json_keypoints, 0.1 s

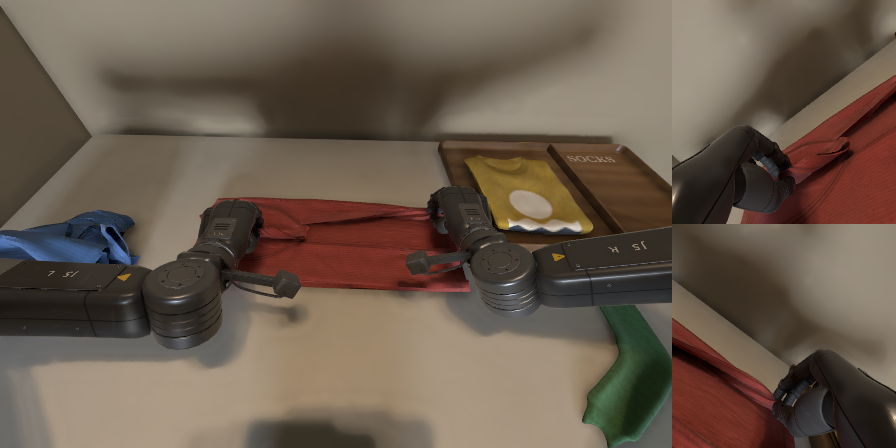R 576 -174 806, 58 0 -81, 81 0 58, 0, tips 16 42 123, 21 57 126, 4 56 125, -13 51 122, -27 53 109. L 521 162 809, 50 0 -87, -87 0 -50, 0, tips 16 -43 122, 21 -58 126, 4 -56 125, -12 -51 122, -28 -53 110. Base. Head 0 36. Camera 199 27 1211, 65 -2 -76, 0 -100 2
{"right": {"points": [505.9, -173.9, 903.4, 567.9, -174.1, 800.2, 584.1, -174.1, 811.9], "thumb": [15.8, 42.0, 123.1], "index": [21.1, 57.2, 125.6], "middle": [3.8, 55.9, 125.0], "ring": [-12.7, 51.4, 121.9], "little": [-27.2, 52.8, 109.0]}, "left": {"points": [461.5, 162.2, 913.4, 512.5, 162.2, 804.3, 529.8, 162.2, 814.3], "thumb": [16.3, -43.2, 122.5], "index": [21.4, -57.9, 125.8], "middle": [4.4, -55.6, 125.1], "ring": [-12.2, -51.0, 121.9], "little": [-27.9, -52.7, 109.5]}, "base": [0.0, 0.0, 0.000], "head": [-0.002, 0.621]}

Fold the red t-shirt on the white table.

{"right": {"points": [507.4, -174.7, 908.8, 563.9, -174.2, 802.1, 585.6, -174.3, 816.9], "thumb": [14.8, 33.0, 124.0], "index": [21.1, 62.2, 125.6], "middle": [3.8, 62.9, 125.0], "ring": [-12.7, 59.4, 120.9], "little": [-28.2, 63.8, 109.0]}, "left": {"points": [462.6, 163.2, 916.8, 508.9, 163.1, 805.4, 531.7, 163.1, 817.9], "thumb": [15.3, -33.2, 123.5], "index": [21.4, -61.9, 124.8], "middle": [4.4, -62.6, 125.1], "ring": [-12.2, -62.0, 121.9], "little": [-27.9, -63.7, 109.5]}, "base": [-0.2, -0.1, 0.000]}
